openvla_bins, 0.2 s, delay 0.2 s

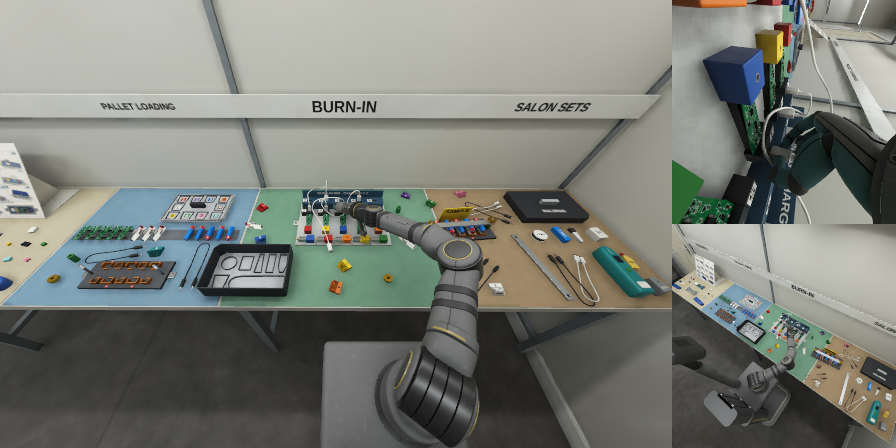R 29 -72 942, 4 -17 99, -96 -26 0, 3, tips 14 27 90, 16 48 92, 6 38 53. Base. Head 0 48. Camera 699, 0 -67 -74

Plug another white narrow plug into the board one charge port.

127 130 129 128 128 128 0 128 128 128 128 128 128 128 128 128 128 128 128 128 128
